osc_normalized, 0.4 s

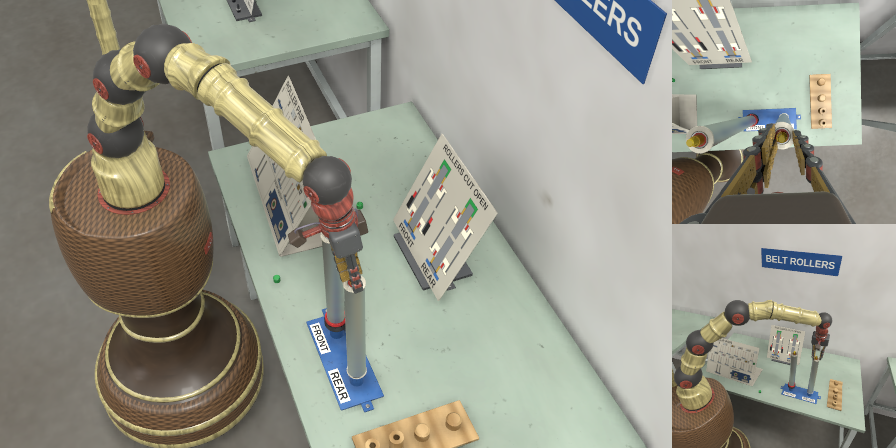R 653 -357 385, 13 7 -99, 47 -88 0, 27. Base. Camera 805 -1279 1539, -13 67 -73, 99 16 -3

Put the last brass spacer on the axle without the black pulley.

[-0.036, 0.021, 0.175, 0.000, 0.000, 0.000, 0.58, 0.000, 0.000, 0.000]
